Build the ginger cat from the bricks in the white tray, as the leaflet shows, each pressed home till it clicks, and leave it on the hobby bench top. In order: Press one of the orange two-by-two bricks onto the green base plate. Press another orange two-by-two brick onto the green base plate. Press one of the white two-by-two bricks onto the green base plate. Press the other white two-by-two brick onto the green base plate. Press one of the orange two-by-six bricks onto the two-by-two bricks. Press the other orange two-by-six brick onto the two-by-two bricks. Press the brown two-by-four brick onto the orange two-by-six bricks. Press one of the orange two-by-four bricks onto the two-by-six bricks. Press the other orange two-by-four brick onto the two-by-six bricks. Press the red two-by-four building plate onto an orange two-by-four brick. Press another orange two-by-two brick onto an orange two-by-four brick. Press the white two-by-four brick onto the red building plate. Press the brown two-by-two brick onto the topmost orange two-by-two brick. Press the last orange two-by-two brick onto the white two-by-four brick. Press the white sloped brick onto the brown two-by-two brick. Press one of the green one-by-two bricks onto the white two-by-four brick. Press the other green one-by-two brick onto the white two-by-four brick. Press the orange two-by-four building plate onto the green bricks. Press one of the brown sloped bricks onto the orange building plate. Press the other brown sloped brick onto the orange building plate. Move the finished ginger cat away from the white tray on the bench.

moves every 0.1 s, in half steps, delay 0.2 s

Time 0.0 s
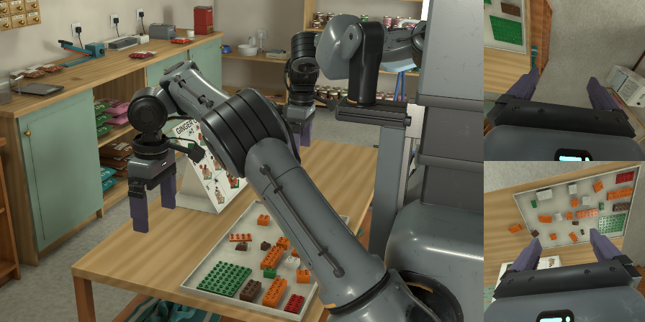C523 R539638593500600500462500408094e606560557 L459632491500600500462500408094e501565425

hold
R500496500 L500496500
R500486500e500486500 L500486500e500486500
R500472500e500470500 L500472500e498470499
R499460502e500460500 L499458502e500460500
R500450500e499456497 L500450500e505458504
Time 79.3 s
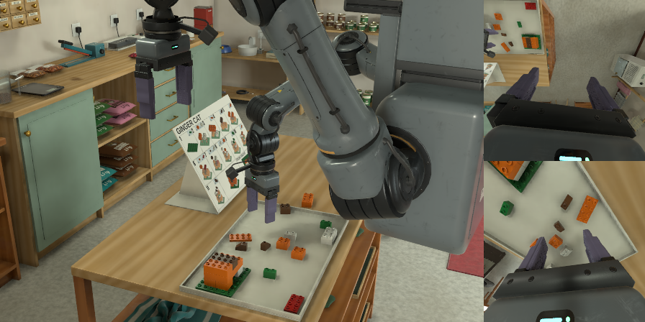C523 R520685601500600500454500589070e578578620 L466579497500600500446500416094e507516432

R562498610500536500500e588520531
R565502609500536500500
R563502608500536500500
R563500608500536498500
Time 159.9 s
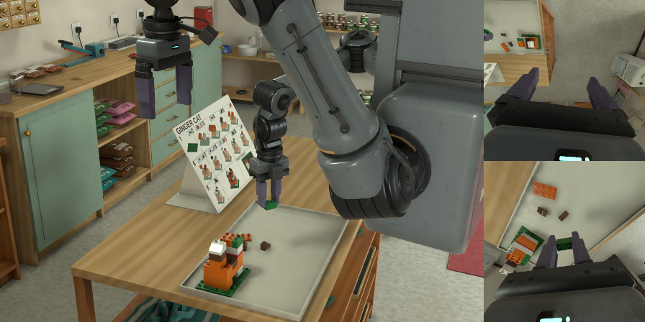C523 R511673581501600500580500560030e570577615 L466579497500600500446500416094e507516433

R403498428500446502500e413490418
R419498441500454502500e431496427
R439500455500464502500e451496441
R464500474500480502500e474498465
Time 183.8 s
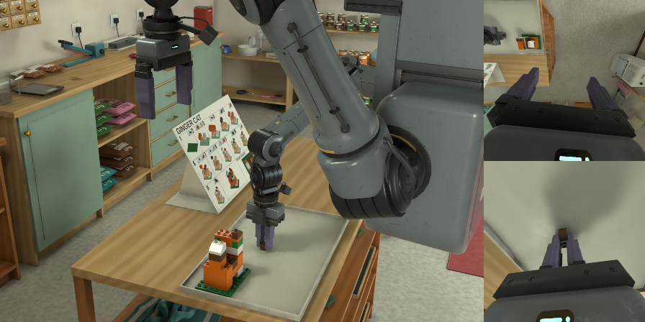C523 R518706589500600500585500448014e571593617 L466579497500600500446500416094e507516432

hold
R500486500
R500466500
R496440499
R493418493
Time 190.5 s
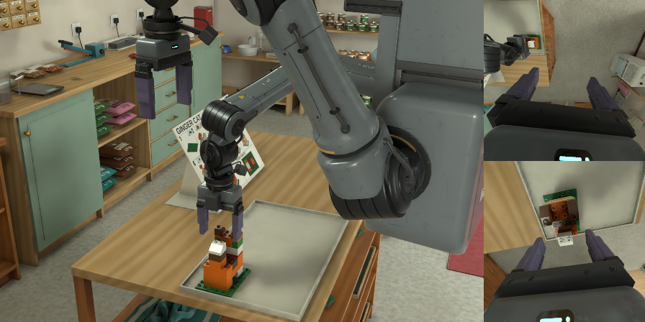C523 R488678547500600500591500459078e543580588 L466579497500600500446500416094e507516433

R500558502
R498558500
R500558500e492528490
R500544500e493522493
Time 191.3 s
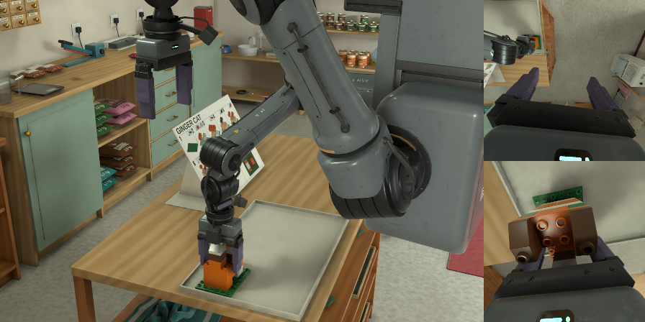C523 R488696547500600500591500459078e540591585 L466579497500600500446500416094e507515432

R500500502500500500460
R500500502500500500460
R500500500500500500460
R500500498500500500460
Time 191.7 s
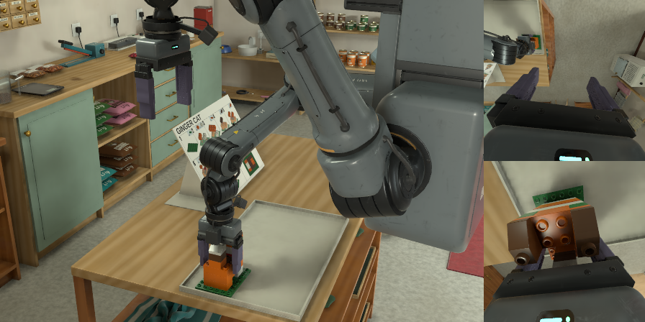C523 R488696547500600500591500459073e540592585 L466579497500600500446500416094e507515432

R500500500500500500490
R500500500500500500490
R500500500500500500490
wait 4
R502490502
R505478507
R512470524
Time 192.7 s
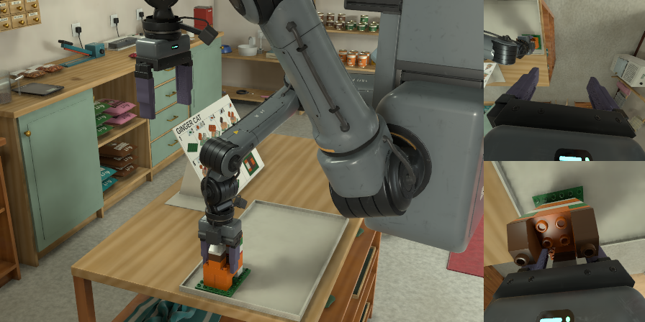C523 R488696547500600500591500459063e540591586 L466579497500600500446500416094e507515432

R522468538
R531478556
R537490567
R542498572e545486554
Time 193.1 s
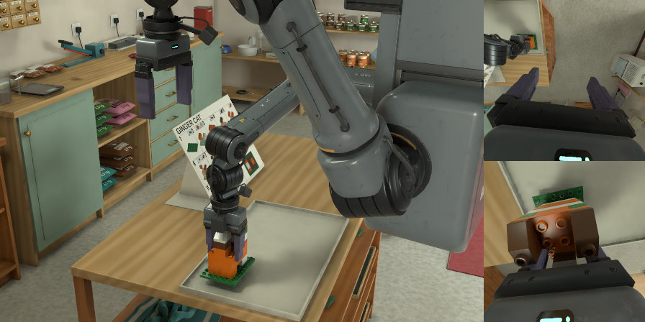C523 R494690557500600500591500459063e546587594 L466579497500600500446500416094e507515432

R542500574e549486555
R542498574e552488552
R542500574e553488548
R542500572e555492546
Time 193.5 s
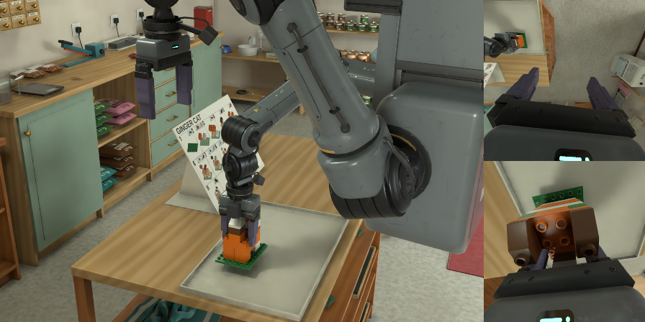C523 R502690572500600500591500459063e557584606 L466579497500600500446500416094e507516432

R540498574e552490539
R542500574e554490538
R542500572e557492536
R542498574e557492532
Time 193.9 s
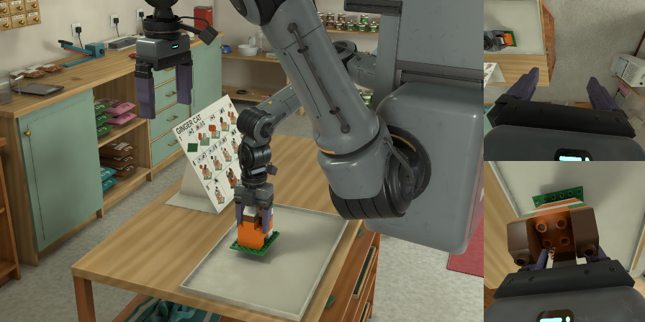C523 R512690588500600500591500459063e569582615 L466579497500600500446500416094e507516432

R542498574e556492528
R542500572e554498526
R540498574e551494521
R542500574e557506522
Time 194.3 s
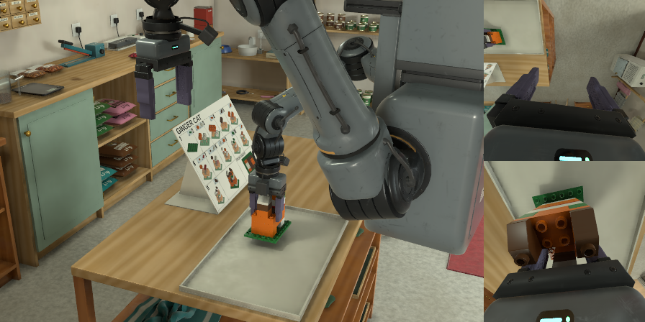C523 R521690604500600500591500459063e581581622 L466579497500600500446500416094e507516433

R542500574e563516523
R542500574e556510518
R542498574e549500512
R542498574e545508510
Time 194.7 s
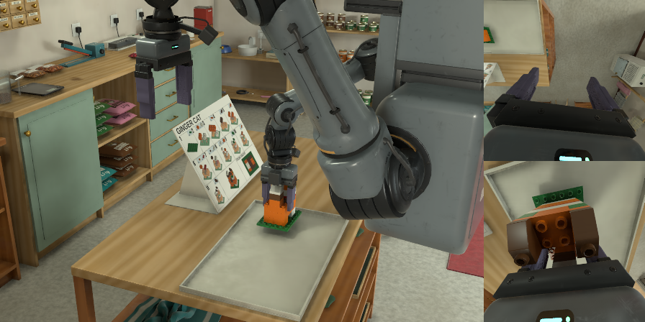C523 R530690621500600500591500459063e594583626 L466579497500600500446500416094e507516432

R542498572e549514510
R540500572
R542500574
R542500574
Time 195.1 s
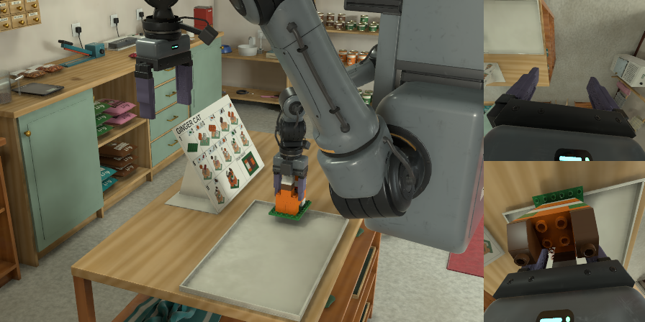C523 R541690639500600500591500459063e604585628 L466579497500600500446500416094e507515432

R542498574
R540498574
R542498572e520510501
R542500572
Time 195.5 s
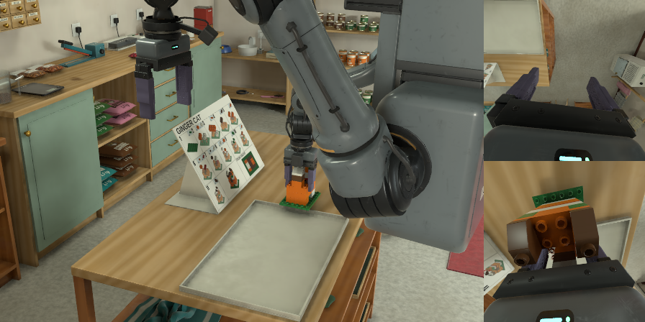C523 R550690655500600500591500459063e610586629 L466579497500600500446500416094e507515432

R539502568
R531508558
R525518545
R514522525
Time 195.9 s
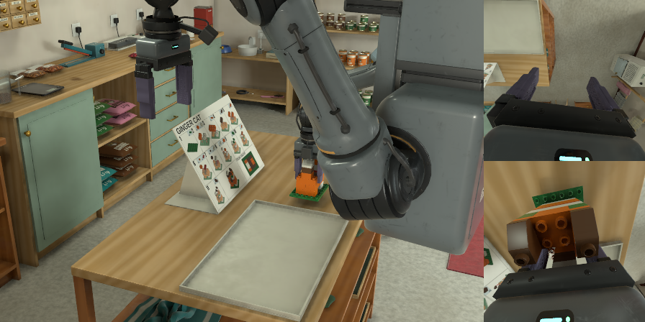C523 R558691668500600500591500459063e611588629 L466579497500600500446500416094e507516433

R504516511e498520500
R500508502e502514498
hold
hold
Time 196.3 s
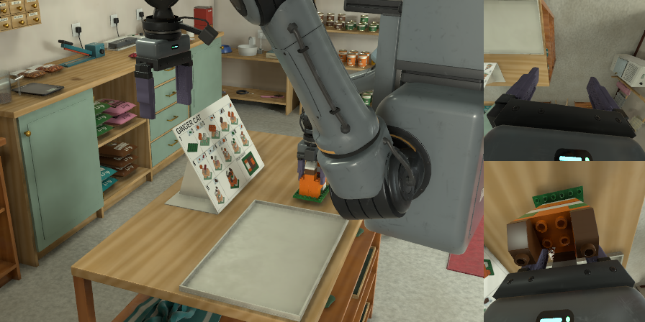C523 R560695671500600500591500459063e610592629 L466579497500600500446500416094e507516433

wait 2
R500502500
R502506500
R500508500
R500508500
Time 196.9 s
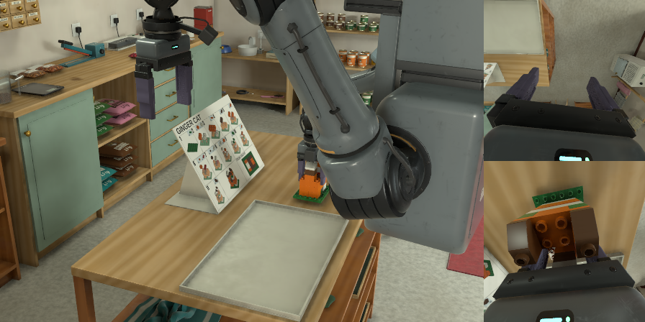C523 R560695671500600500591500459063e610592629 L466579497500600500446500416094e507516433

R500508500
R500506502
R500504502
R500504500
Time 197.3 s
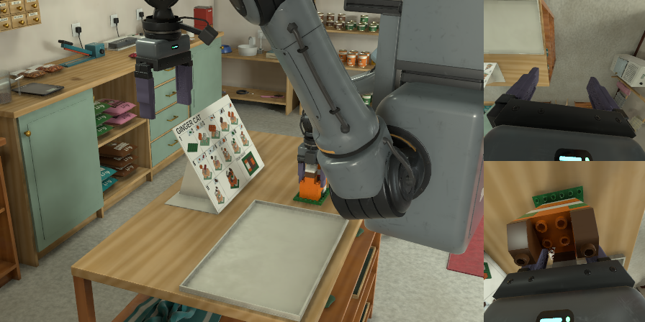C523 R560698671500600500591500459063e609593629 L466579497500600500446500416094e507516433

R500506500
R500508500
R500500498
hold
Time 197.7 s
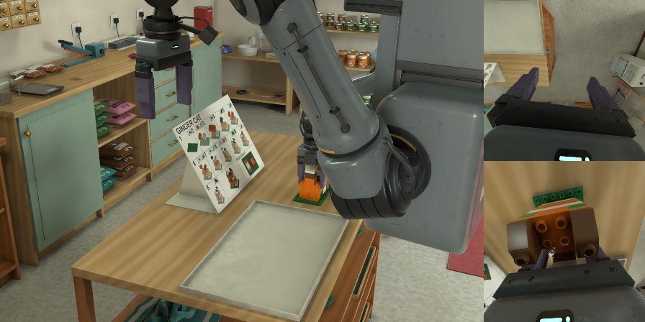C523 R560698672500600500591500459063e609593629 L466579497500600500446500416094e507516433

hold
hold
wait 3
R500500500500500500515
hold
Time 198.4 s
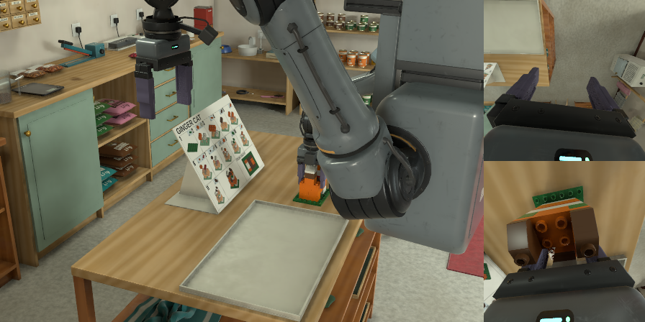C523 R560698671500600500591500459063e609593629 L466579497500600500446500416094e507516433

hold
hold
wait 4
R502500502
hold
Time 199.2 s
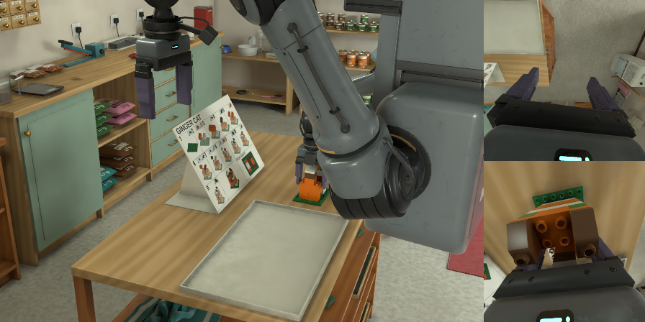C523 R560698671500600500591500459078e609593629 L466579497500600500446500416094e507516433

hold
hold
R500484500
R500464498
R500436498
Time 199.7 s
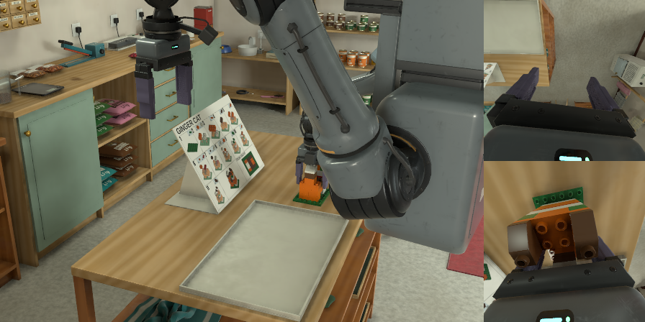C523 R560697671500600500591500459078e610593629 L466579497500600500446500416094e507516433

R502414490
R506398466
R510396443
R512398433e558458492
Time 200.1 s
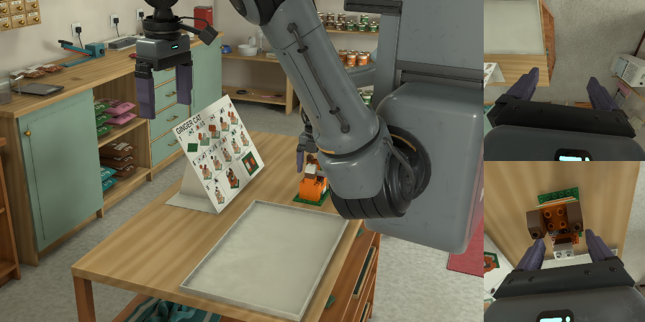C523 R560682670500600500591500459078e618586629 L466579497500600500446500416094e507516432

R510408433e548460490
R508434455e528472493
R506464479e509478495
R501484492
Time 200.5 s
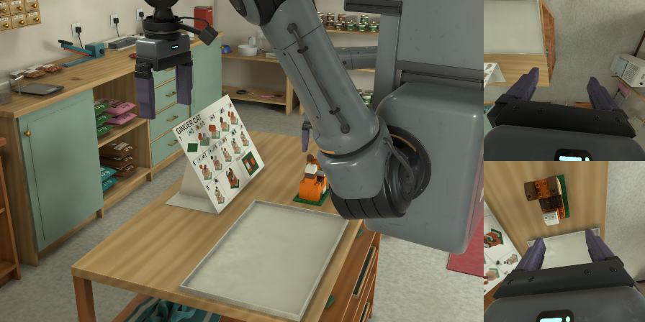C523 R562660656499600501591501459078e629578627 L466579497500600500446500416094e507516433

R498496498498500500500
hold
R500500500
hold
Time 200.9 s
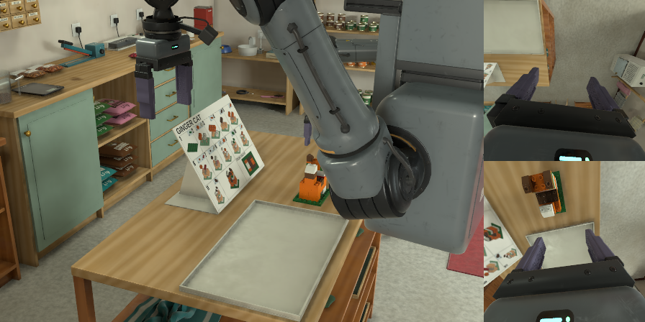C523 R563657654500600500591500459078e629577627 L466579497500600500446500416094e507516433

hold
hold
hold
hold
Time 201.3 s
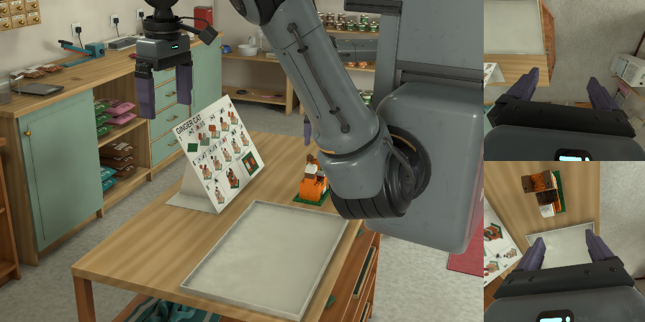C523 R563657654500600500591500459078e629577627 L466579497500600500446500416094e507516433

hold
hold
hold
hold
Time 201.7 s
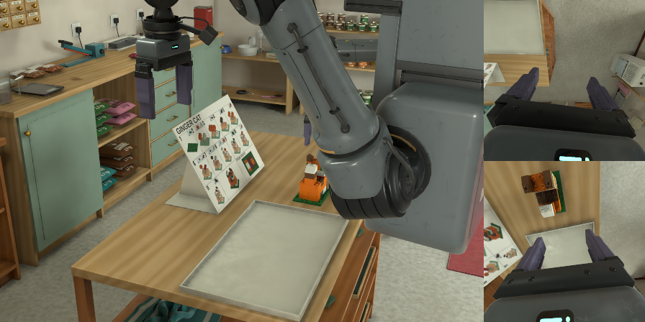C523 R563657654500600500591500459078e629577627 L466579497500600500446500416094e507516433

done
